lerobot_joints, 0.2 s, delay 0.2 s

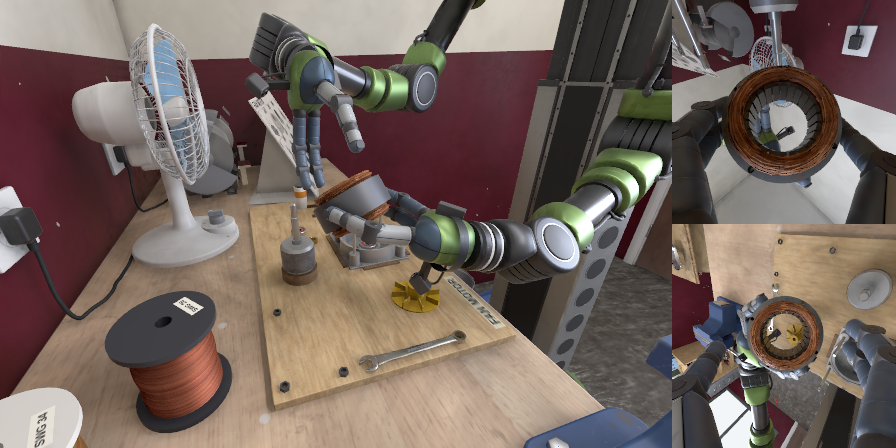R joints -21 35 75 71 -86 108, 601 165 212, -5 55 -83, 20 -81 -55, 118, tips 0 -68 145, 12 67 147, -12 67 147. L joints 17 -9 92 135 -31 137, 581 200 159, 67 -71 19, 70 70 15, 91, tips 0 53 145, 12 -55 146, -12 -55 146. Torso joints 703. Base. Camera 721 562 322, -27 -86 -44, -95 32 -3
{"right_j1.pos": -20.5, "right_j2.pos": 34.7, "right_j3.pos": 75.3, "right_j4.pos": 71.1, "right_j5.pos": -86.2, "right_j6.pos": 107.8, "right_grip.pos": 94, "right_thumb_x.pos": 0.0, "right_thumb_y.pos": -68.2, "right_thumb_z.pos": 145.5, "right_index_x.pos": 11.5, "right_index_y.pos": 66.8, "right_index_z.pos": 146.8, "right_middle_x.pos": -11.5, "right_middle_y.pos": 66.8, "right_middle_z.pos": 146.8, "left_j1.pos": 16.5, "left_j2.pos": -9.4, "left_j3.pos": 91.9, "left_j4.pos": 134.7, "left_j5.pos": -31.1, "left_j6.pos": 137.3, "left_grip.pos": 72, "left_thumb_x.pos": 0.0, "left_thumb_y.pos": 53.2, "left_thumb_z.pos": 145.0, "left_index_x.pos": 11.5, "left_index_y.pos": -54.7, "left_index_z.pos": 146.4, "left_middle_x.pos": -11.5, "left_middle_y.pos": -55.3, "left_middle_z.pos": 146.5, "t1.pos": 703.4, "forward.pos": 0.0, "left.pos": 0.0, "turn_left.pos": 0.0}

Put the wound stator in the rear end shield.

{"right_j1.pos": -22.7, "right_j2.pos": 33.4, "right_j3.pos": 71.3, "right_j4.pos": 71.5, "right_j5.pos": -83.2, "right_j6.pos": 104.3, "right_grip.pos": 94, "right_thumb_x.pos": 0.0, "right_thumb_y.pos": -68.5, "right_thumb_z.pos": 145.7, "right_index_x.pos": 11.5, "right_index_y.pos": 67.3, "right_index_z.pos": 147.0, "right_middle_x.pos": -11.5, "right_middle_y.pos": 67.3, "right_middle_z.pos": 147.0, "left_j1.pos": 16.6, "left_j2.pos": -9.6, "left_j3.pos": 92.2, "left_j4.pos": 134.5, "left_j5.pos": -31.0, "left_j6.pos": 137.5, "left_grip.pos": 61, "left_thumb_x.pos": 0.0, "left_thumb_y.pos": 0.4, "left_thumb_z.pos": 131.5, "left_index_x.pos": 11.5, "left_index_y.pos": -8.5, "left_index_z.pos": 138.5, "left_middle_x.pos": -11.5, "left_middle_y.pos": -9.0, "left_middle_z.pos": 139.6, "t1.pos": 703.8, "forward.pos": 0.0, "left.pos": -0.1, "turn_left.pos": 0.0}
